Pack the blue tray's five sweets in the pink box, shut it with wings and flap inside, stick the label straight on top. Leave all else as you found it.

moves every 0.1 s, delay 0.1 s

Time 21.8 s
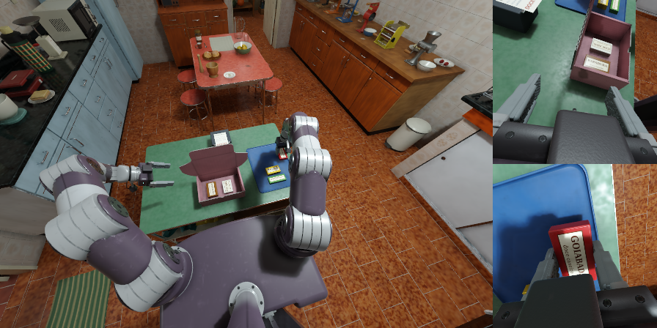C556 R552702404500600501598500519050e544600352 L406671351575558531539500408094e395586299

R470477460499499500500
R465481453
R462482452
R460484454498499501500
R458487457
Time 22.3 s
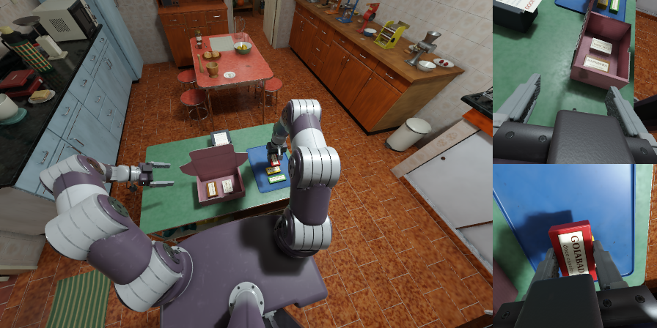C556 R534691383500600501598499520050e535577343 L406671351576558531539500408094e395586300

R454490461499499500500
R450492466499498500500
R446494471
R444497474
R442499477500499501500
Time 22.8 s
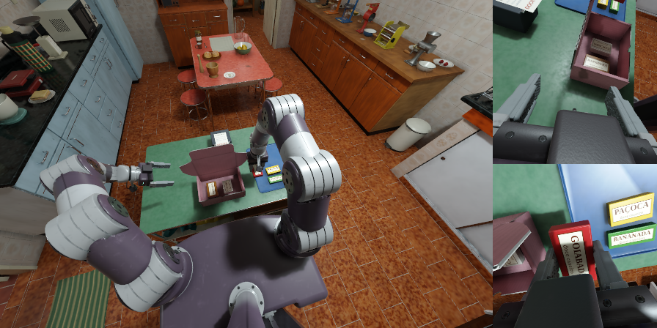C556 R508686366501600500597499522050e519568333 L406671351575558531539500408094e395586300

R441499479
R441499479499499501500
R444499479499499501500
R456499484
R472499489500499502500
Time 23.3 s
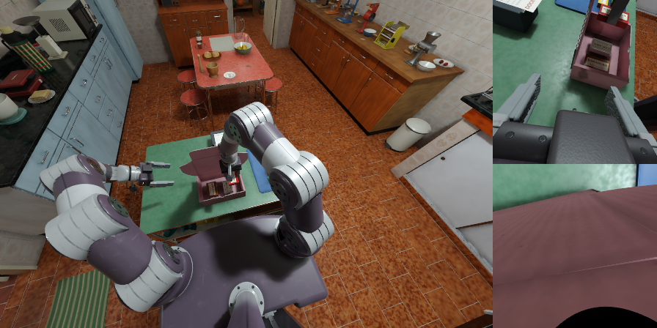C556 R477686355501600500597499524050e500569325 L407671351575558531539500408094e395586300

R487499495
R496499498
hold
hold
R501508500
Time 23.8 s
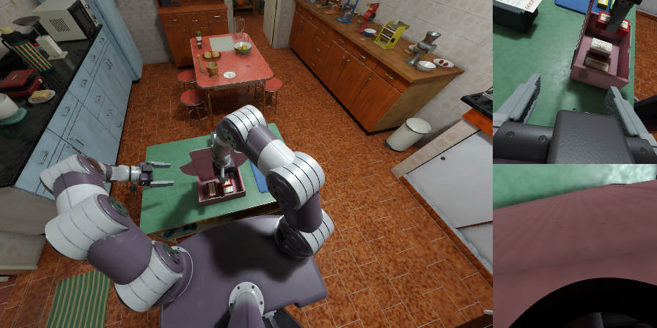C556 R472686354499600500597500524050e496569323 L406671351575558531539500408094e395586300

R501519500
R501530501
R501536501500500500500
R501531500
R501520500
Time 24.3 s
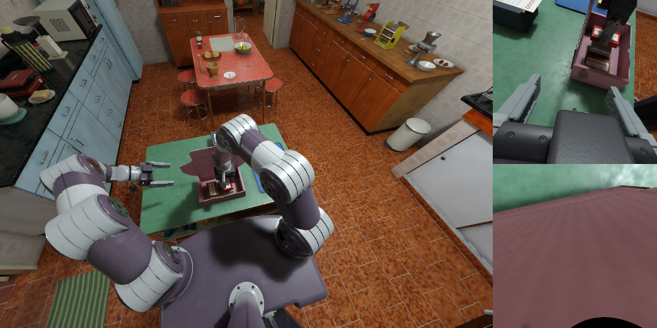C556 R472701354500600499597500525050e493579327 L406671351575558532539500408094e395586300

R501510499
R501504499500500500515
hold
hold
hold
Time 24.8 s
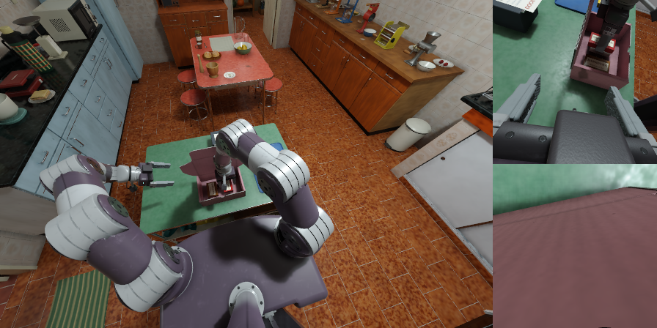C556 R471705354500600500597500525065e491585329 L406671351575558532539500408094e395586300

R502498499
R502489499
R502477499
R506465500500497500500
R513460500500492500489
R529469502500481500500
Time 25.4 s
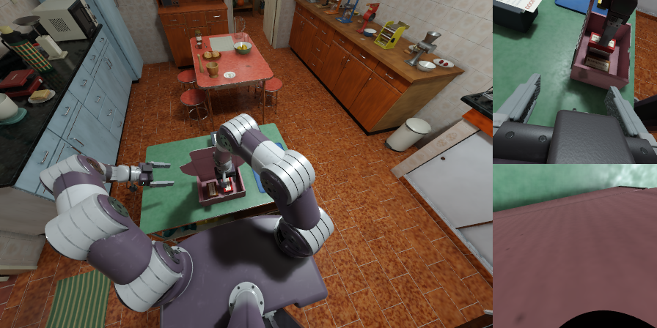C556 R473696354500600500597500526065e494577327 L407671351576557531539500408094e395586300

R545483504500471500500
R555493507500464500500
R558497511500461499500
R557500517500460499500
R555502522501460499500
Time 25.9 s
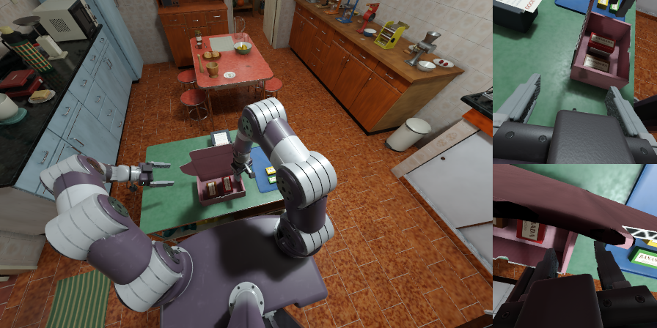C556 R495687358499600500570501572054e509567328 L406671351575558531539500408094e395586300

R554503526501460499500
R554504529501460499500
R553504530501460499500
R549504528501463499500
R538503522501471499500
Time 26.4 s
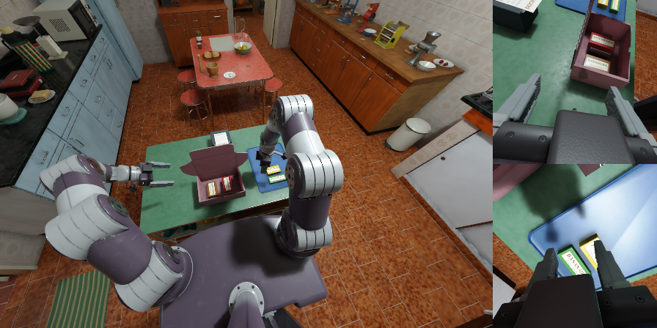C556 R523689371499600500502500600054e527570336 L406671351575558532539500408094e395586300

R525502514500481499500
R513501506500491499500
hold
hold
hold
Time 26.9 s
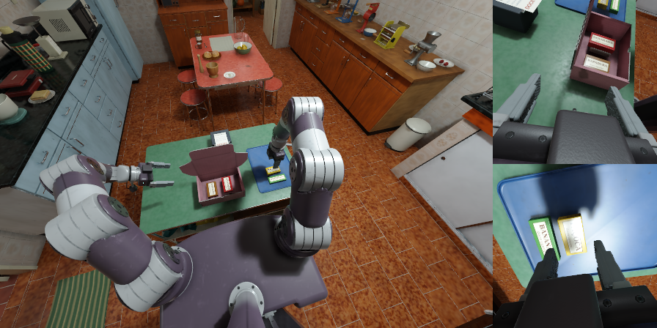C556 R535690378500600499472500596054e534573340 L406671351575558532539500408094e395586300

R502510500501499500500
R504522500
R506533500
R506538500
R504533500
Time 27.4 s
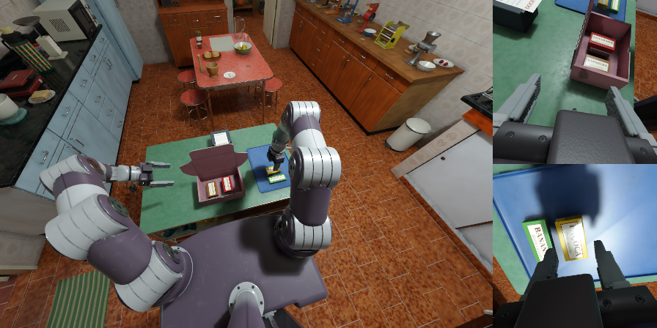C556 R536699378500600500471500596054e535580343 L406671351575558532539500408094e395586300

R502523499
R500513499
R500506500501500500488
hold
R500500499500500500500
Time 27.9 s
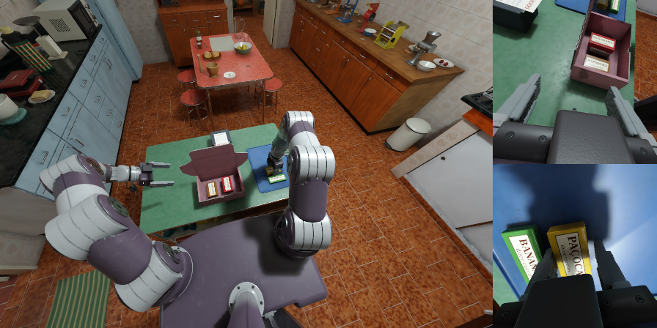C556 R537711378500600500471500596052e536590346 L406671351575558532539500408094e395586300

hold
R501498499
R501492499500500500496
R500484499
R496475496500503500500
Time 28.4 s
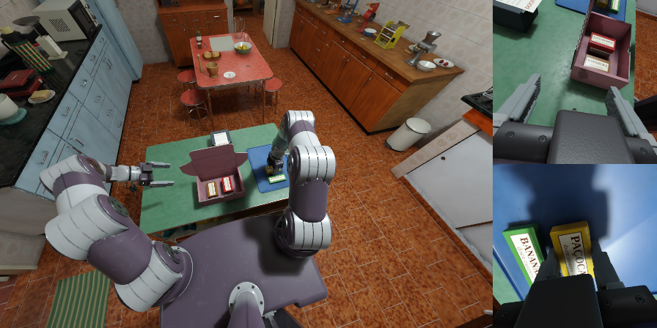C556 R537709378500600500471500596045e536589346 L406671351575558531539500408094e395586300

R490468491500507500500
R477470483500514500500
R465475475499521500500
R458478470499526500500
R454480469499528501500
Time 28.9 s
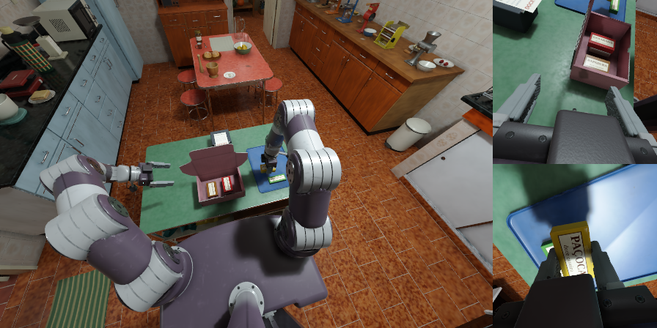C556 R525694371501600501496499600045e529575339 L406671351575558531539500408094e395586300

R452484471499529501500
R450487474499529501500
R448490477499529501500
R446493481499529501500
R444496484499529501500
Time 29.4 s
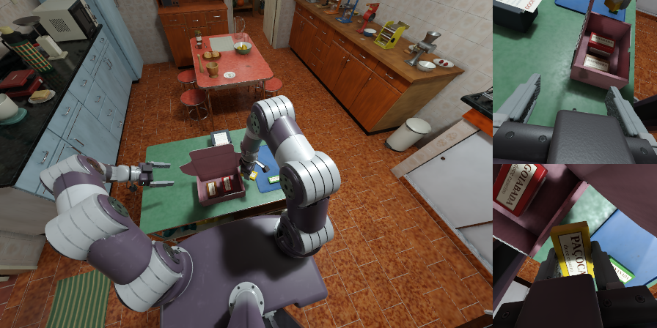C556 R498687358501600501547499588045e512566329 L406671351575558531539500408094e395586300

R442499486499530502500
R441500487500530502500
R442499487500529501500
R443499487500528501500
R447499488499527501500
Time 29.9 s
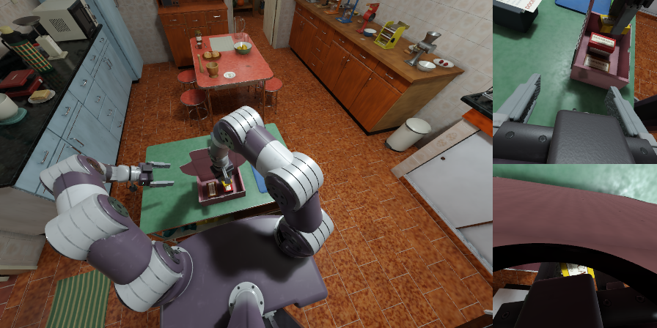C556 R467686351501600501586499550045e494569322 L406671351575558532539500408094e395586300

R459499491499521501500
R473499494500513501500
R487500496500507501500
hold
hold
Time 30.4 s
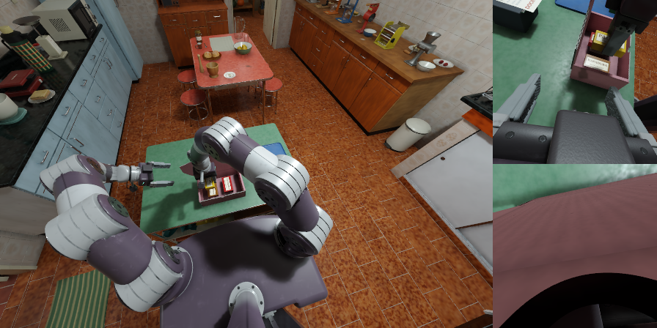C556 R451687348501600500597499525045e485574319 L407671351575558532539500408094e396586300

hold
hold
hold
R501508500
R501518499
R501530499
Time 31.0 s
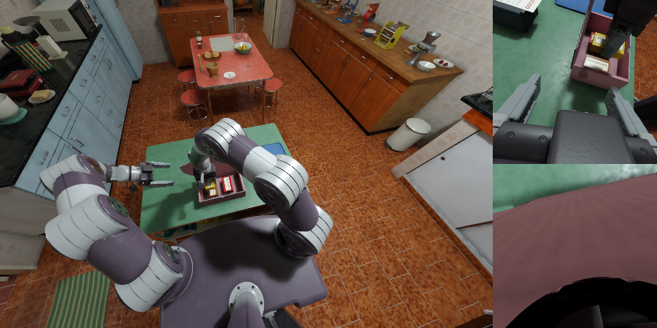C556 R451689348501600500597499525045e484575319 L407671351575558532539500408094e395586300

R502537499501500501500
R502531499
R501520499
R501510499
R501504499500500500516
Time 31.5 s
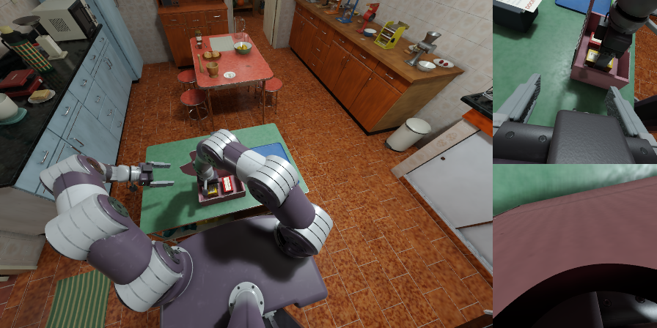C556 R451704348500600500597500525045e481587322 L407671351575558532539500408094e395586300

hold
hold
hold
hold
hold
hold
